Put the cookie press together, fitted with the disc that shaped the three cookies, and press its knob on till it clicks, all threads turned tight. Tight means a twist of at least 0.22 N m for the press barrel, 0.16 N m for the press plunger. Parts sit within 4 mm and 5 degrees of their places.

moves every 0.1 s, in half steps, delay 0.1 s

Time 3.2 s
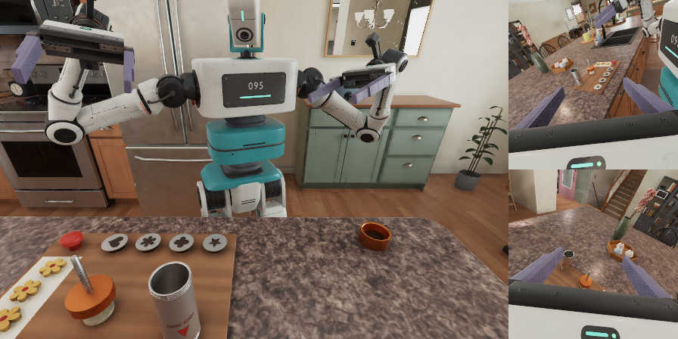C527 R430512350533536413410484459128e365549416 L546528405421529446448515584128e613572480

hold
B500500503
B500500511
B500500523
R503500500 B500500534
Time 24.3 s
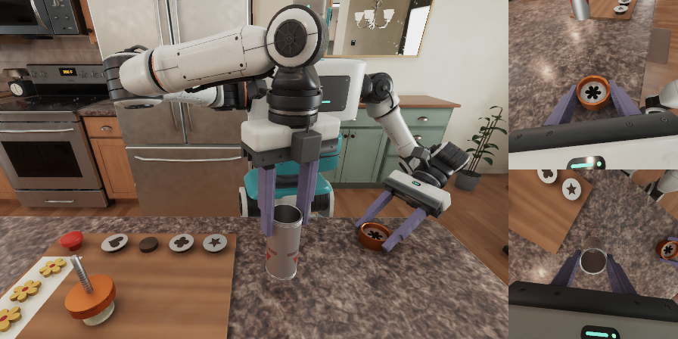C527 R514565329500600500589500545054e446513362 L567599357429561465456500590065e642590444

R606496557500468500500
R606498557501468498500e580486486
R606500557501468498500
R606498554498468499500
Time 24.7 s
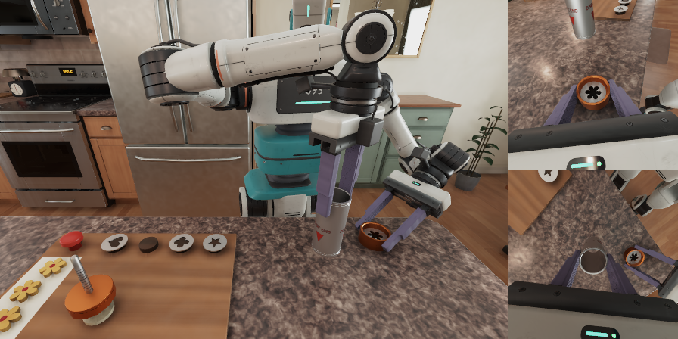C527 R538565342499600500576500566054e464511358 L567599357429560465456500590065e642590444

R606500554498468499500
R601504553501468498500
R588508547501472498500
R572510539500478497500
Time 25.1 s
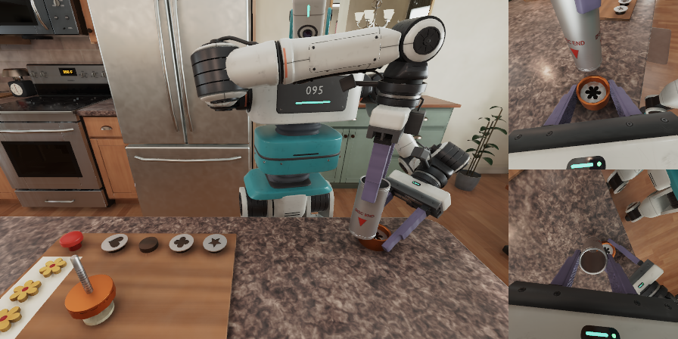C527 R561565354499600500557500582054e485510357 L567599357429560465456500590065e642590444

R546514526498486499500
R524516512500492500500
R509510505501496498500
hold
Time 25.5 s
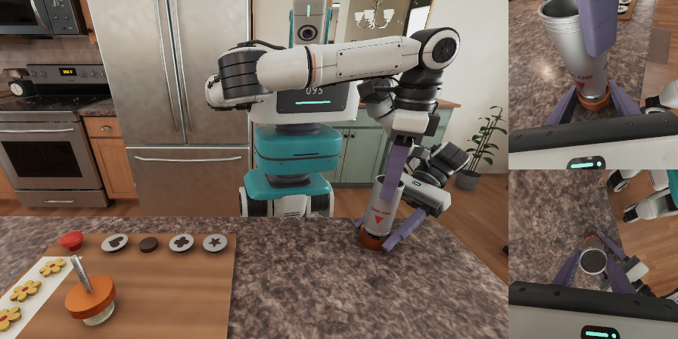C527 R570568359500600500549500587054e495511359 L567599357429560465456500590065e642590444

R498500499
hold
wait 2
R500506500
R503514500
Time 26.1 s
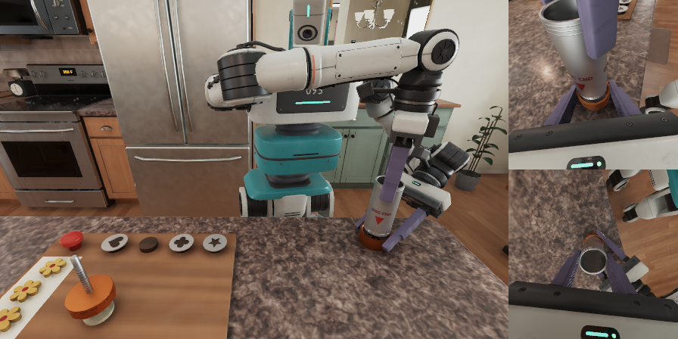C527 R570569359500600500549500587054e495512359 L567599357429560465456500590065e642590444

R503520500
R500518500500504500500
R500510500500528500500
R500504500500558500500
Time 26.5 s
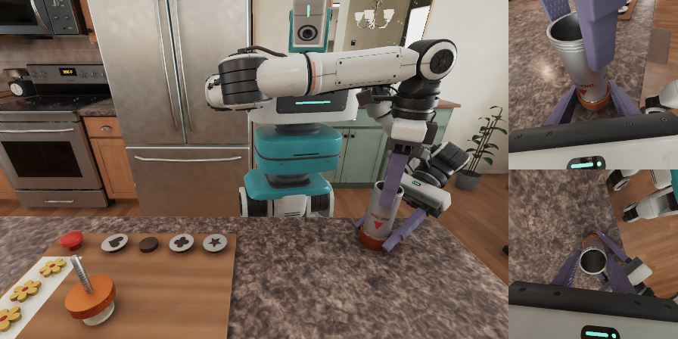C527 R570572359500600500550500587054e495513359 L567599357429560465456500590065e642590444

R500504500500584500500
R498504499500600500500e497484503
R498504499500606500500
R498504499500608500500
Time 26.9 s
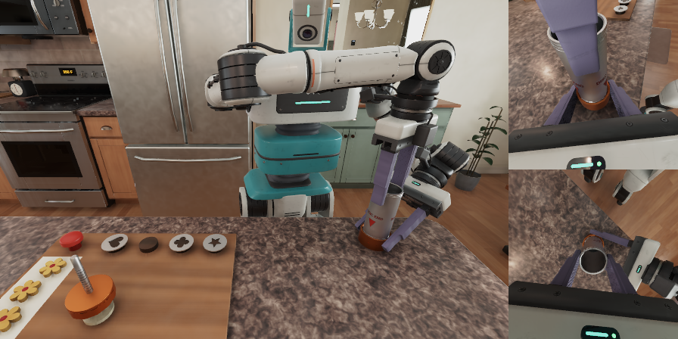C527 R570572359500600500589500545054e495511359 L567599358429561465456500590065e642590444

R500504500502608501500
R500504500500608500500
R500504500500608500500
R498504499501608498500
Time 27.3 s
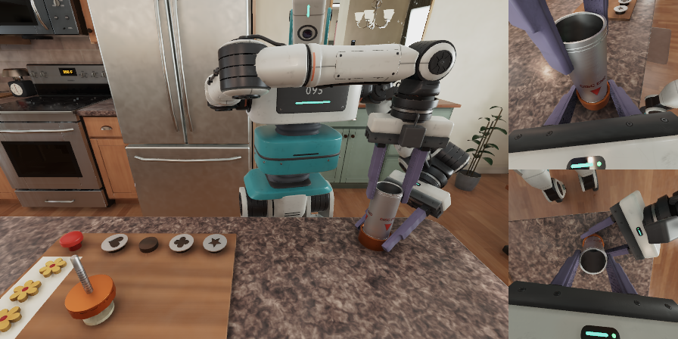C527 R570572359500600499594500466054e495508360 L567599358429561465456500590065e642590444

R498502499501608498500e496480505
R500504500500608500500
R500504500500608500500
R500502500500608500500
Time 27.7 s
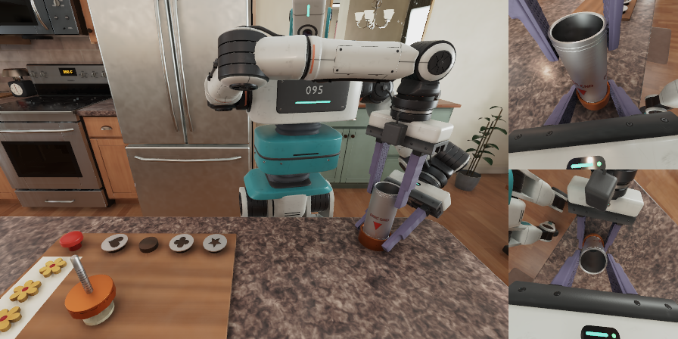C527 R570572359500600500540500408054e495504361 L567599357429561465456500590065e642590444

R500502500498608499500
R500502500498606499500
R500502500498606499500
R500502500498606499500e503474513
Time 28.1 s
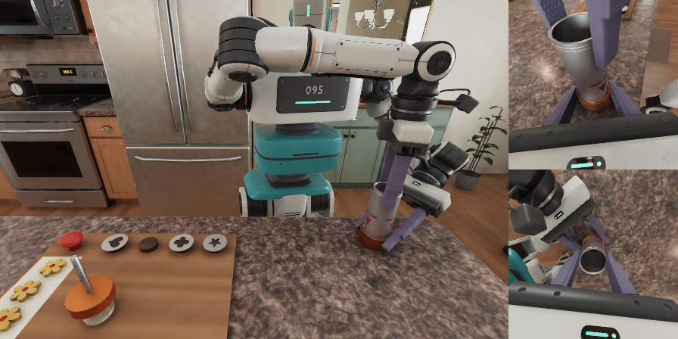C527 R570573359500600500460500408054e495501362 L567599358429560464456501590065e642590444

R500502500498606499500
R500502500500606500500
R501502498500606500500
R502502501499606502500
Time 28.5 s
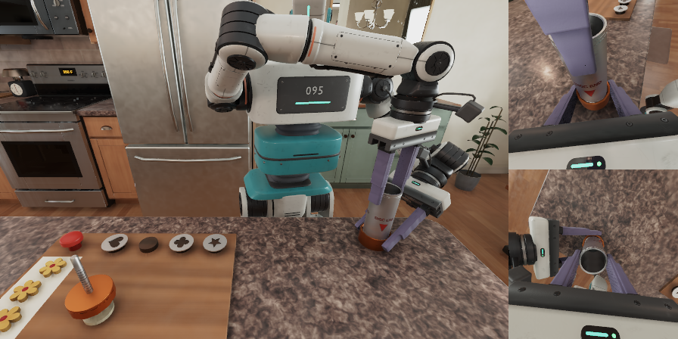C527 R570573359500600501406500466054e495496365 L567599358429561464456501590065e642590444

R502502501497606500500
R500502500497606500500e509468520
R501502498500606500500
R501502498499604502513
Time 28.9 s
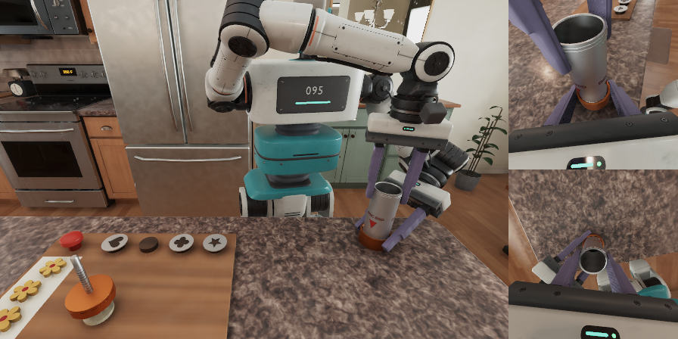C527 R570573359500600500411500545054e497490368 L567599358429560464456501590065e642590444

R500502500499592502500
R500502500499572502500
R501502498500540500500
R501498498498512499500
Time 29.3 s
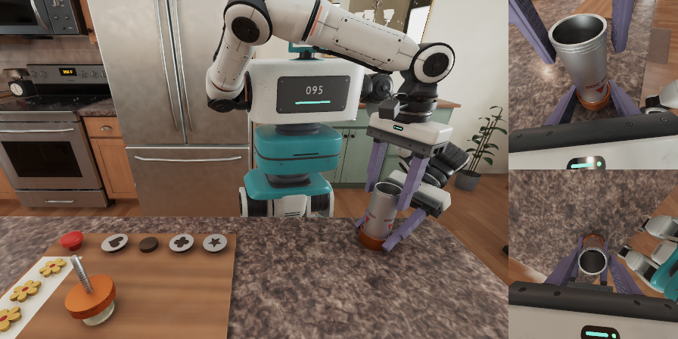C527 R570573359500600500460499592067e499485372 L567599357429560465456500590065e642590444

hold
hold
R500500500
hold
hold
